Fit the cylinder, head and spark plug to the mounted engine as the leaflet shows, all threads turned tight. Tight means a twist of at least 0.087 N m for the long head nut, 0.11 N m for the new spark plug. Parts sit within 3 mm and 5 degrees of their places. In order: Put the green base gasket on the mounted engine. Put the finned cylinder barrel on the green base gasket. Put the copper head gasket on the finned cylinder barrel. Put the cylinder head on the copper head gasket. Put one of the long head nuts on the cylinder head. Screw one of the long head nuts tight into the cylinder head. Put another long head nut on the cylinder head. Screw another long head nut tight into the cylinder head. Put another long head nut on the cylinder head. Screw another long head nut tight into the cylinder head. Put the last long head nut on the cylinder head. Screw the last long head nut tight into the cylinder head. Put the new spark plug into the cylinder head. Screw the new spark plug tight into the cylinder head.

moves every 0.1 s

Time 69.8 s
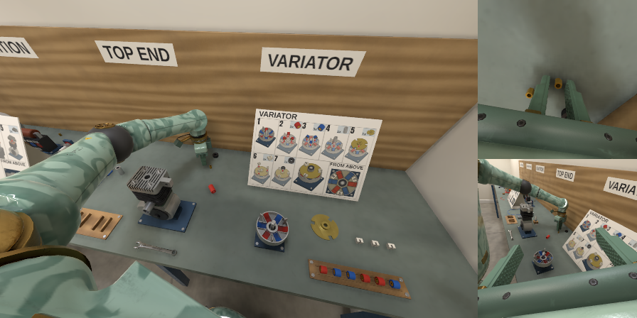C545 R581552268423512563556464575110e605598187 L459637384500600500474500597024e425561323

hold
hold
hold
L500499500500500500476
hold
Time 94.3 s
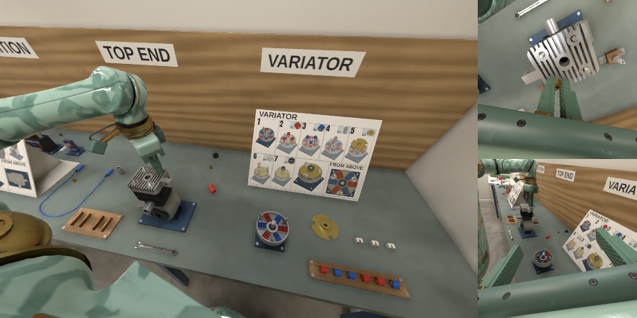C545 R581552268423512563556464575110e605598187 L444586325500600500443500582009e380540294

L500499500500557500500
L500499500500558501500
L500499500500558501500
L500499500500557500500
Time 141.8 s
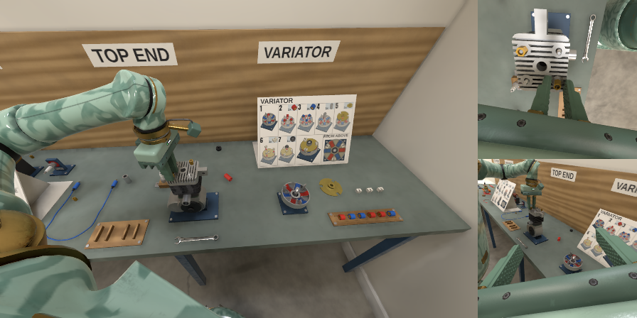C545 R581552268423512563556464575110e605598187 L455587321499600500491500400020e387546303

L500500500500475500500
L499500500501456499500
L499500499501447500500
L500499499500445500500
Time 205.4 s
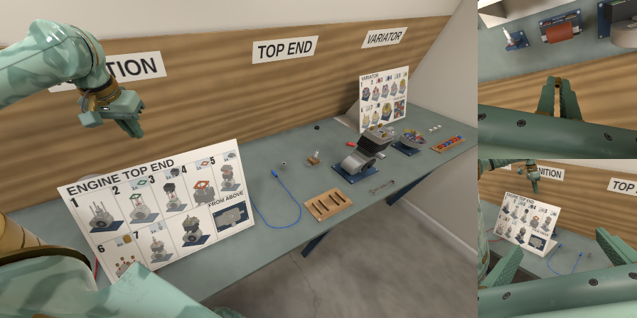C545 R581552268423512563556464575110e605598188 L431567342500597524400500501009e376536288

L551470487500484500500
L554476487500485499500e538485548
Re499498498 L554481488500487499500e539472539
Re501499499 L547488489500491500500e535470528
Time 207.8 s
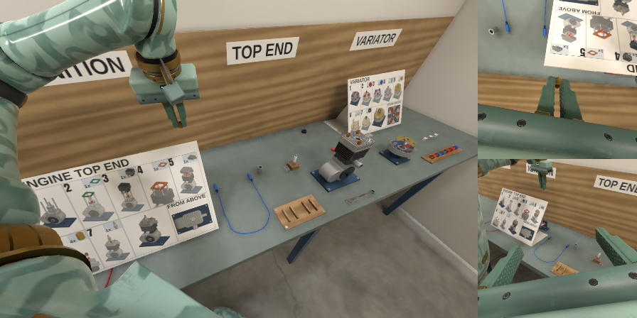C545 R581552268423512563556464575110e605598187 L464555335494597522403500474009e400523313

B526454513
B528453513
B529451514
B530449514
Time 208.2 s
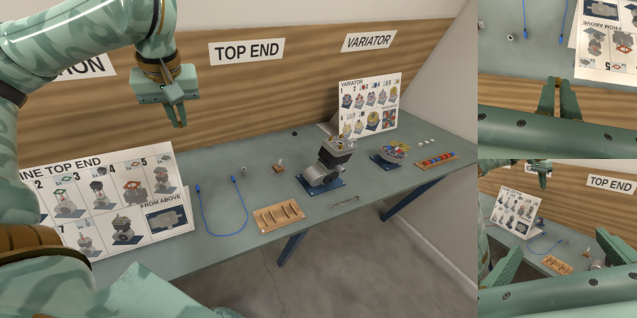C545 R581552268423512563556464575110e605598187 L464555334494597522403500474009e400523313

B531447514
B532446515
B532445515
B533445515
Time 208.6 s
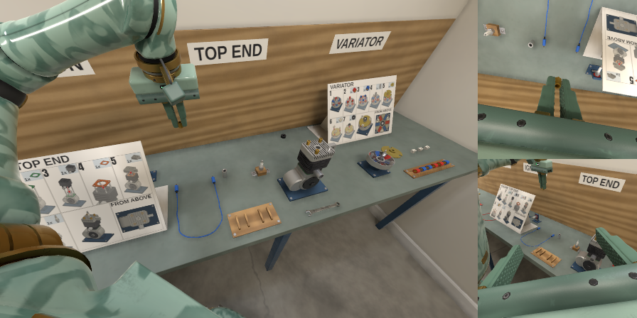C545 R581552268423512563556464575110e609598188 L464555335494597522403500474009e403523313

B533444516
B533444516
B533444515
B533444515
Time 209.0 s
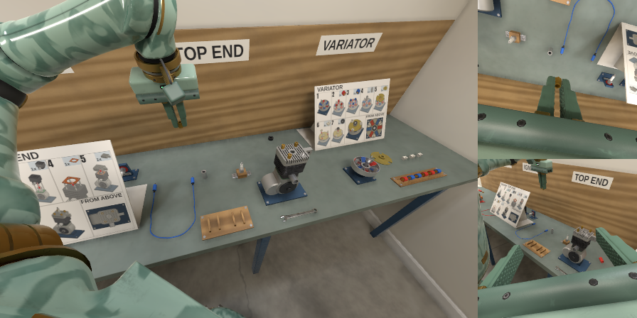C545 R581552268423512563556464575110e605598187 L464555335494597522403500474009e400523313

B533444516
B532445516
B531446515
B531448514
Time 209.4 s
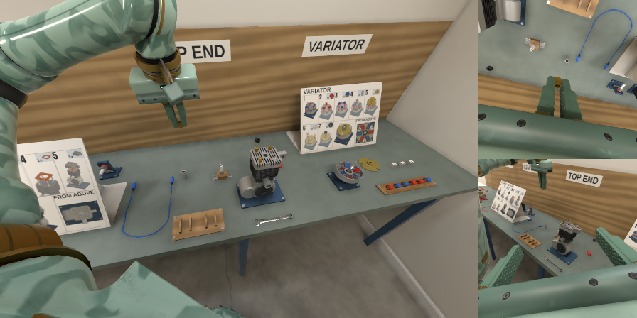C545 R581552268423512563556464575110e605598187 L464555334494597522403500474009e400523313

B530449514
B529450514
B528452513
B527454512
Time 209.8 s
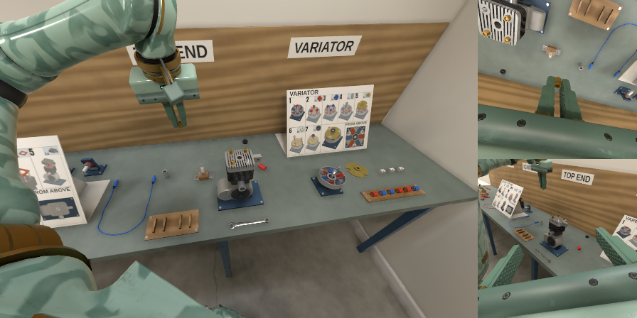C545 R581552268423511563556464575110e605598187 L464555335494597522403500474009e400523313

B526456512
B524459512
B523461511
B521464510
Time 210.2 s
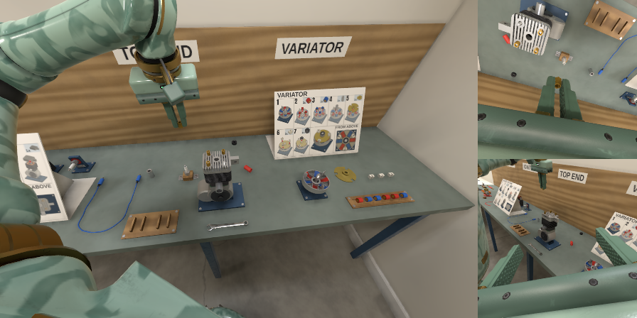C545 R581552268423512563556464575110e605598187 L464555334494597522403500474009e400523313

B519467509
B517470508
B516473507
B514476507
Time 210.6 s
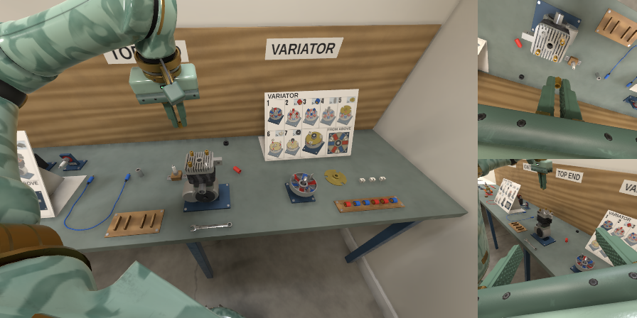C545 R581552268423511563556464575110e605598187 L464555335494597522403500474009e400523313

B512480506
B509483505
B507487503
B506491502
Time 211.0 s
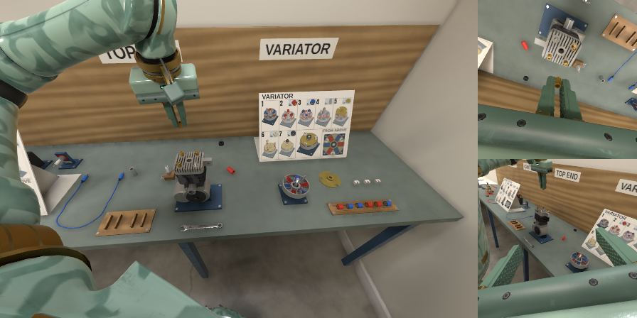C545 R581552268423511563556464575110e605598187 L464555334494597522403500474009e400523313

B504494502
hold
hold
hold
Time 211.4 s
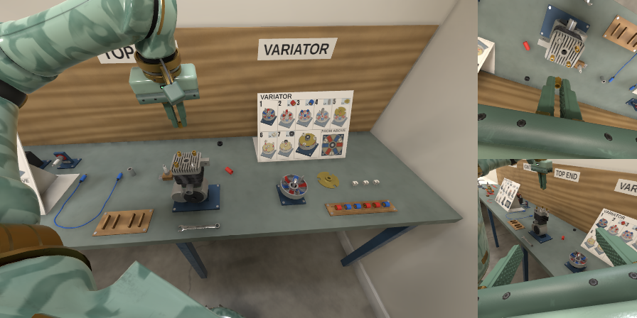C545 R581552268423511563556464575110e605598187 L464555334494597522403500474009e400523313

hold
hold
hold
hold
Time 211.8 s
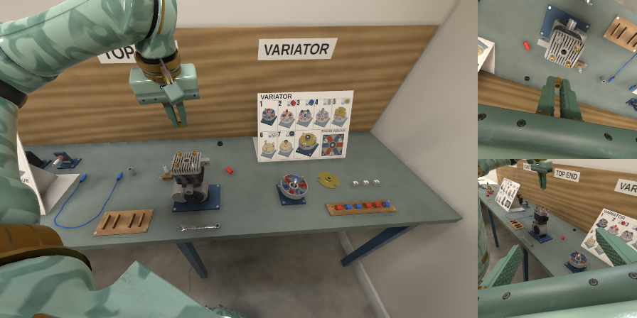C545 R581552268423512563556464575110e605598187 L464555334494597522403500474009e400523313

L501514497e497503499
L503529495e497509500
L504537494
L503538495
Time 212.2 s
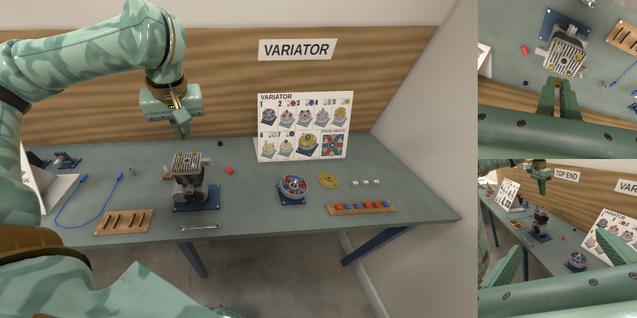C545 R581552268423512563556464575110e605598187 L466566333493597523403499474009e399527313

L502533496
L502527496
L501515497
hold
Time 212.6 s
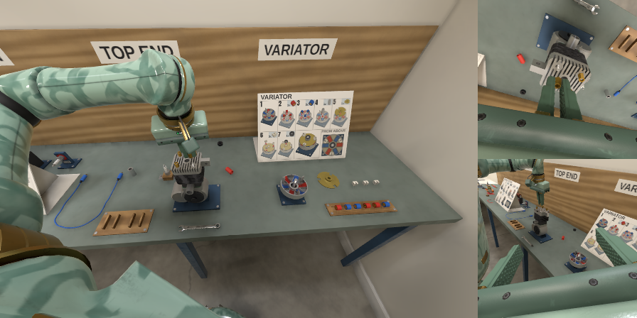C545 R581552268423512563556464575110e605598187 L466577332493597523403500474009e399532314

hold
hold
L500500500
L500501500
L500503500
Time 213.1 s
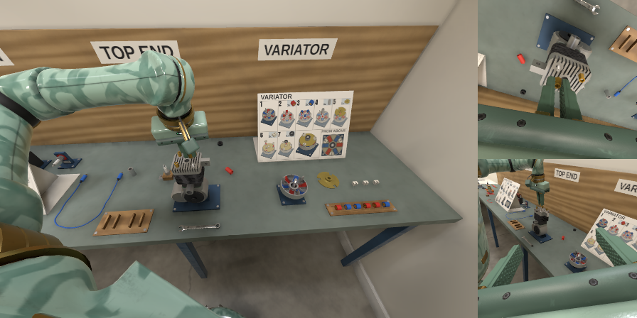C545 R581552268423512563556464575110e605598187 L466578332494597523403500474009e399532314

L500505500
L500505500
L500505500
L500505499
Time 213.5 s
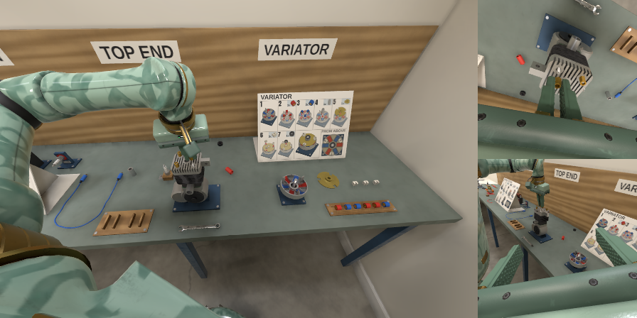C545 R581552268423512563556464575110e605598187 L467580332494597523403500474009e399534314

L499505500
L499504500
L500504500
L500505499
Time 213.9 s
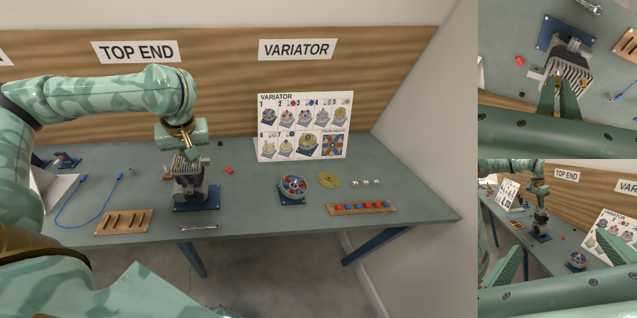C545 R581552268423512563556464575110e605598187 L466582332494597523403500474009e399535314

L500505499
L500505500
L500505500
L500505500
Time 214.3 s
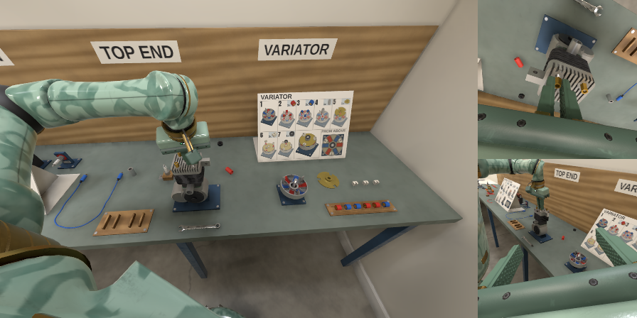C545 R581552268423512563556464575110e605598187 L466585332494597523403500474009e399536314

L500504499
hold
hold
L500500500
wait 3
L500500500500500500510
L500500500500500500508
hold
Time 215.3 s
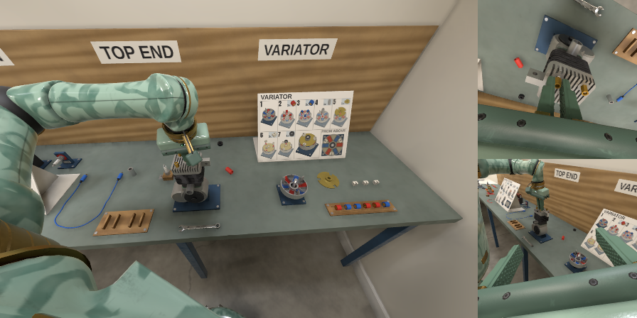C545 R581552268423512563556464575110e605598187 L467585332494597523403500474009e399536314

hold
hold
hold
L500500499495500499500
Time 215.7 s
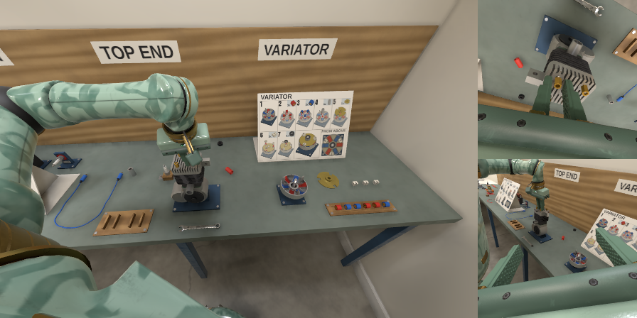C545 R581552268423512563556464575110e605598187 L467585332494597523403500474017e399536314

L500501498483500496500
L500501498479500494500
L500500499487500496500
hold
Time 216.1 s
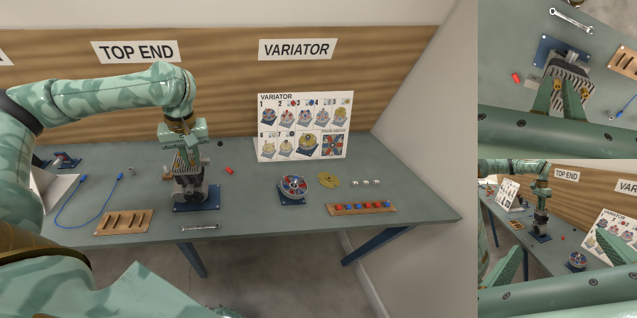C545 R581552268423512563556464575110e605598187 L467586331500600500403500474017e398537313

hold
hold
L499500500500501500483
L499500500500505500500
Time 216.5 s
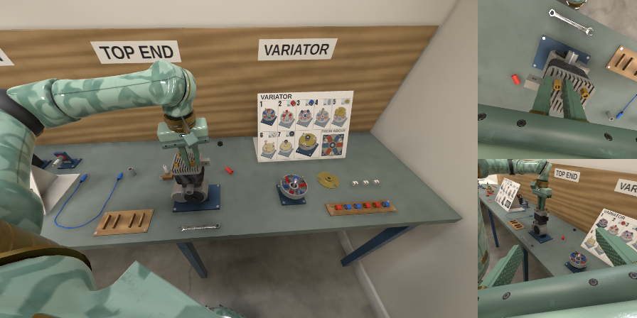C545 R581552268423512563556464575110e605598187 L467586331500600500403500474017e398537313

L499500500500525500500
L500500500500546500500
L500500500500555500500
L500500500500557500500
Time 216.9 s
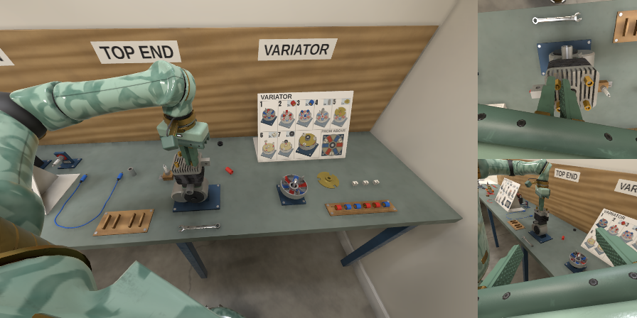C545 R581552268423512563556464575110e605598187 L467586331500600500402500521009e398539313

L500500500500558500500
L500500500500558500500
L500500500500557500500
L500500500500557500500
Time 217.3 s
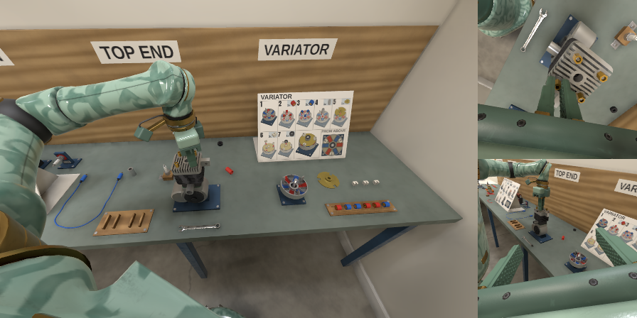C545 R581552268423512563556464575110e605598187 L467586331500600500464500593009e398542313

L500500499500557500500
L500500499500557500500
L500500499500557500500
L500500499500557500500
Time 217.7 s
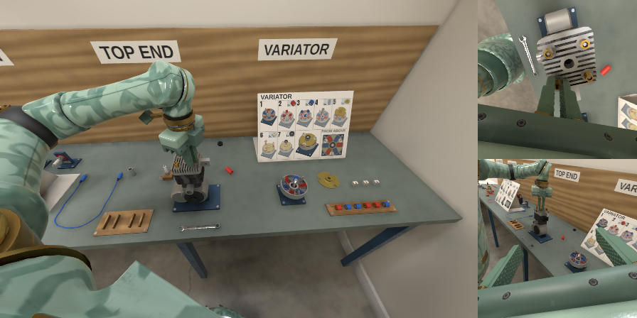C545 R581552268423512563556464575110e605598187 L466586331500600500548500588009e398545313

L500500499500558500500
L500500499500558500500
L500500499500557500500e505512501
L500500499500557500500
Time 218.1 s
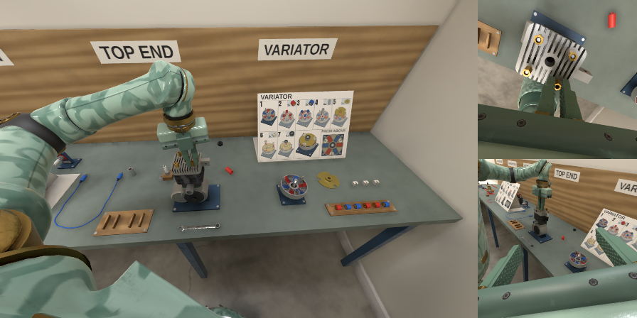C545 R581552268423512563556464575110e605598187 L466586331500600500598500519009e399550313

L500500499500557500500
L500500499500557500500
L500500499500557500500e501504500
L500500499500557500500
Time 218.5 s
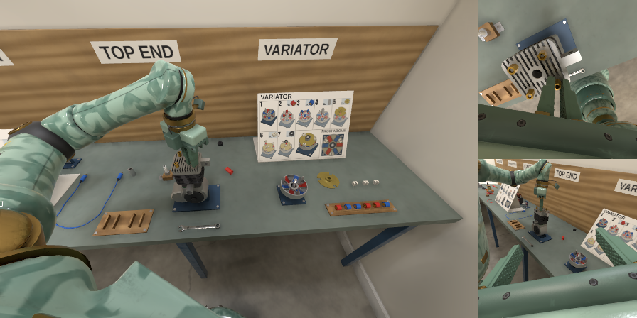C545 R581552268423512563556464575110e605598187 L467586331500600500578500438009e401553314

L500500499500557500500e500500500
L500500499500557500500e499497500
L500500499500557500500
L499500499500554500500
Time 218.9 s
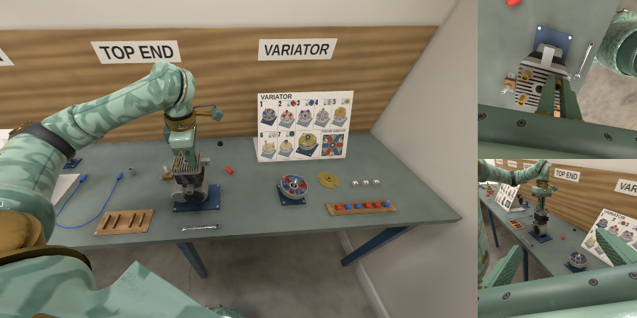C545 R581552268423512563556464575110e605598187 L467586331500600500514500401009e401554314

L500500499500533500500
L500500500500511500500
hold
hold
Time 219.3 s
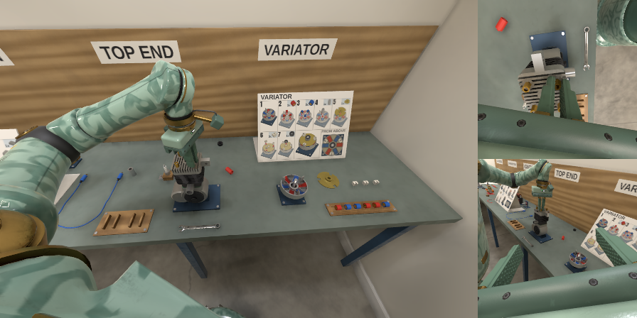C545 R581552268423512563556464575110e605598187 L467586331500600500473500404009e402556314

L500500500500499500510
L499500500500494500508
L500500499500474500500
L500499499500454500500
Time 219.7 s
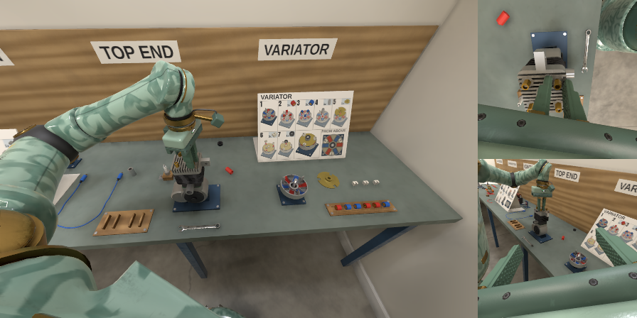C545 R581552268423512563556464575110e605598187 L467586331500600500490500400017e401555314

L500499500500445500500
L499499500500443500500
L499499500501443500500
L500500499501443500500
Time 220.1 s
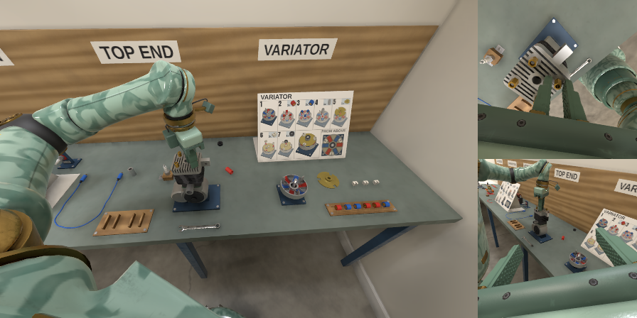C545 R581552268423512563556464575110e605598187 L466586331500600500560500420017e399549314

L500500499500443500500
L500499500500443500500
L500499500500443500500e499495500
L500499500500443500500
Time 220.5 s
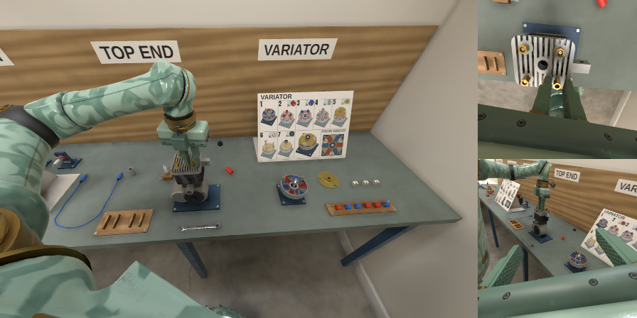C545 R581552268423512563556464575110e605598187 L467586331500600500600500506017e399545314

L500500500500443500500
L500500500501443500500
L499499499501443500500
L499499499500443500500
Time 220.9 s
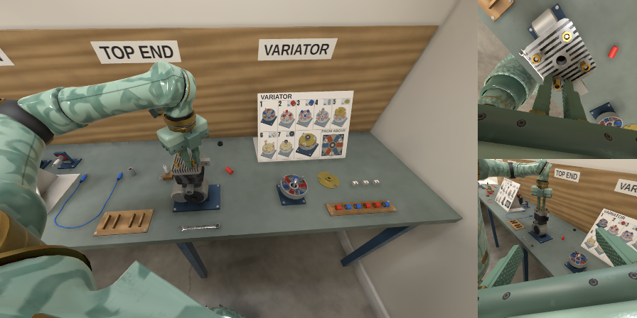C545 R581552268423512563556464575110e605598187 L467586331500600500569500573017e398541313

L500499500500443500500
L500500500500443500500
L500500499500443500500
L500499499500443500500
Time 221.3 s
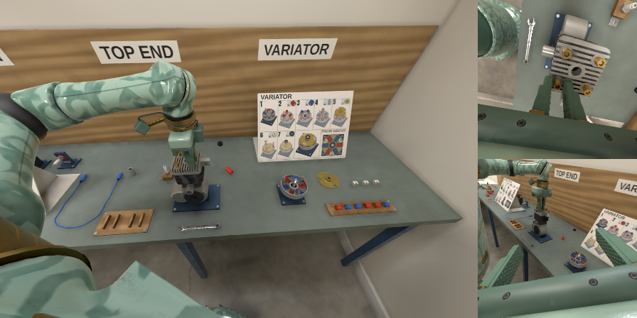C545 R581552268423512563556464575110e605598187 L467586331500600500478500597017e398538313

L500499500501443500500
L500500500501443500500
L499500500500443500500
L499499500500443499500
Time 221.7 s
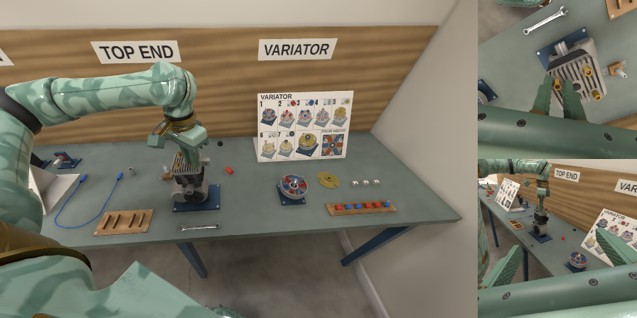C545 R581552268423512563556464575110e605598187 L467586331499600500411500546017e398535313

L500499500501443499500
L500499499501447500500
L500499499500467500500
hold
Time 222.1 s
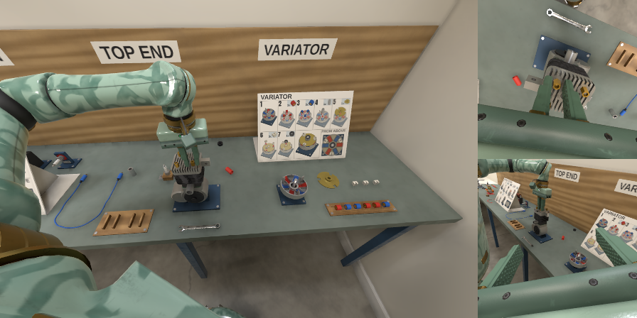C545 R581552268423512563556464575110e605598187 L467586331500600500403500476017e397533313

hold
L500500500500500500500
hold
L500500499500500500483
L500500499500501500500
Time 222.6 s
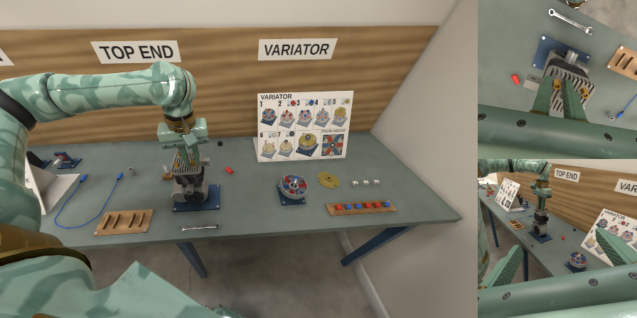C545 R581552268423512563556464575110e605598187 L467586331500600500403500475010e397533313

L500499500500505500500
L500499500500525500500
L500499500500546500500
L500499500499555500500
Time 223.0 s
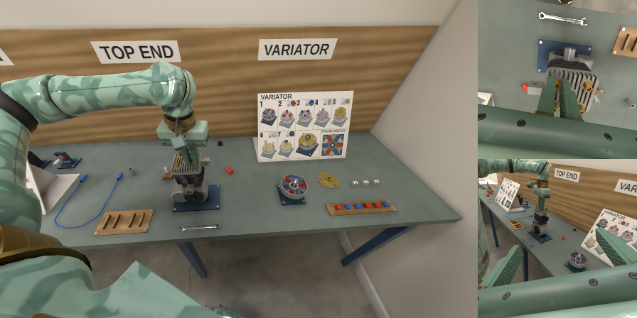C545 R581552268423512563556464575110e605598187 L467586331500600500401500512009e397534313

L500499500500556500500
L500500500500556500500
L500500500500557501500
L500500500500557500500
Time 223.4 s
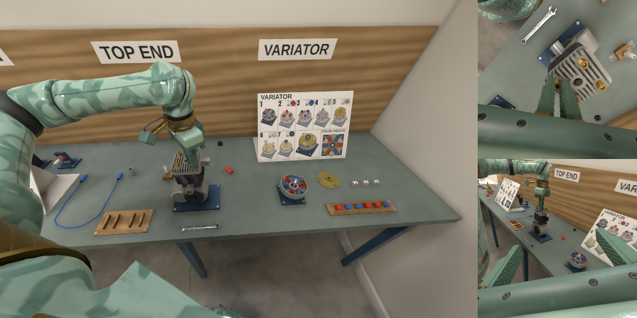C545 R581552268423512563556464575110e605598187 L467586331500600500444500583009e398537313

L500500499500557500500
L500500499500556500500
L500500499500556500500
L500500499500557500500
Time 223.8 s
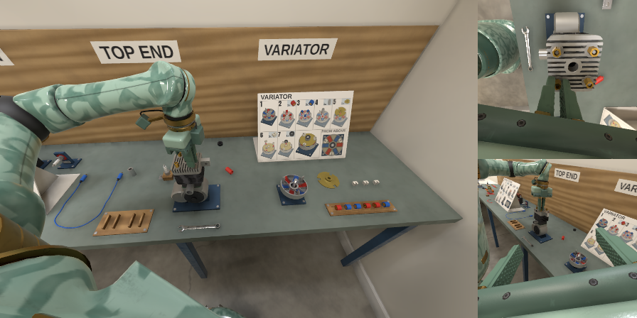C545 R581552268423512563556464575110e605598187 L467586331500600500526500597009e398540313

L500500499500557500500
L500500499500556500500
L500500499500556500500
L500500499500557500500
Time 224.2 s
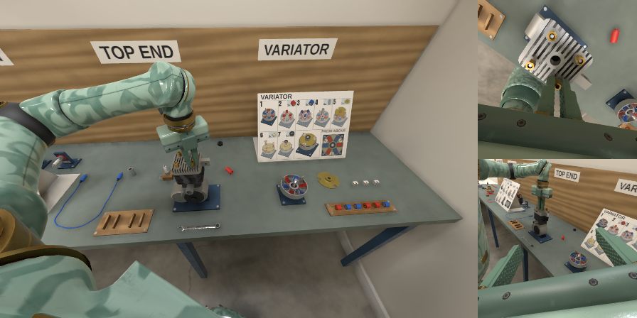C545 R581552268423512563556464575110e605598187 L467586331500600500590500543009e398544313

L500500499500557500500
L500500499500557500500
L500500499500557500500
L500500499500556500500
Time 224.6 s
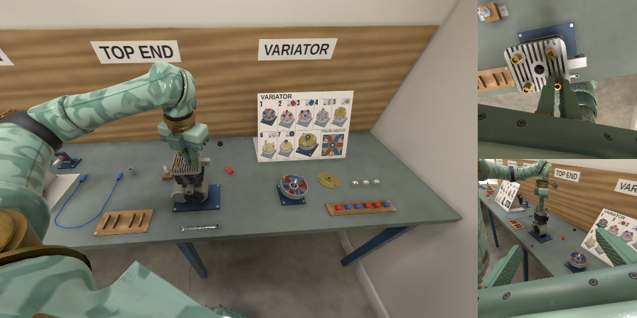C545 R581552268423512563556464575110e605598187 L467586331500600500591500459009e399548313

L500500499500556500500
L500500499500557500500
L500500499500557500500
L500500499500556500500
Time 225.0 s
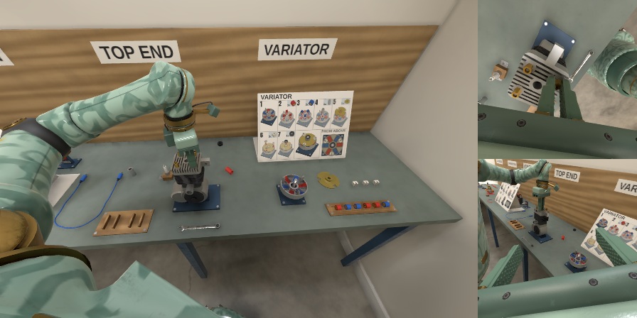C545 R581552268423512563556464575110e605598187 L466586331500600500538500408009e400552314

L500500499500552500500
L500500499500533500500
hold
hold
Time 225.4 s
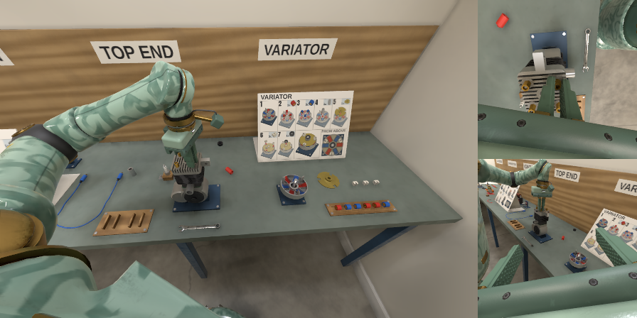C545 R581552268423512563556464575110e605598187 L467586331500600500478500402009e401555314

L500500500500500500500
hold
hold
L500500499500498500510
L500500499500494500508
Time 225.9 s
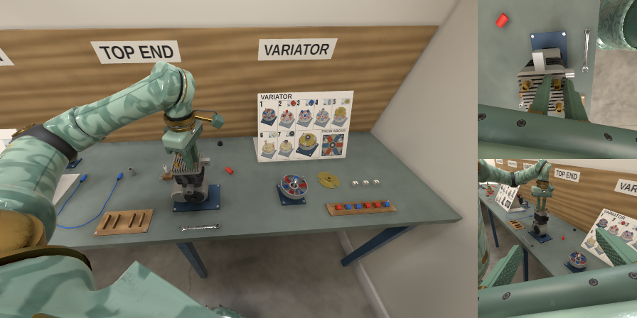C545 R581552268423512563556464575110e605598187 L467586331500600500480500402019e401555314

L500499500500474500500
L500499500500454500500
L500499500500445500500e497491500
L500500500500443500500
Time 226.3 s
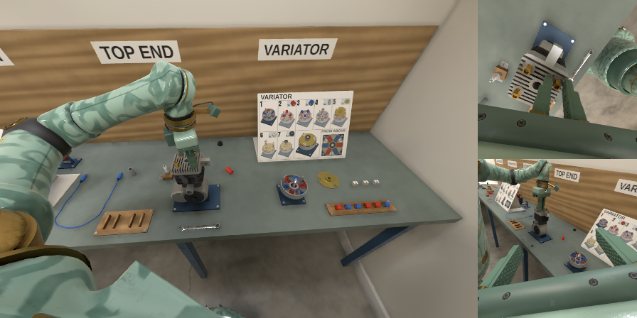C545 R581552268423512563556464575110e605598187 L467586331500600499546500411017e400551314

L499500500500443500500
L499499499501443500500
L500499499501443500500
L500499500500443500500
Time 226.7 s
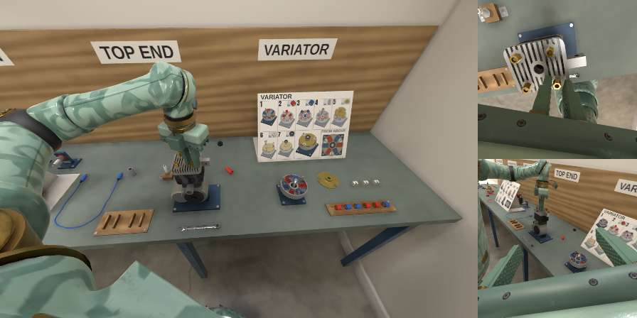C545 R581552268423512563556464575110e605598187 L467586331500600500595500468017e399547314

L500500500500443500500
L500500500500443500500
L500499499500443500500
L500499499500443500500
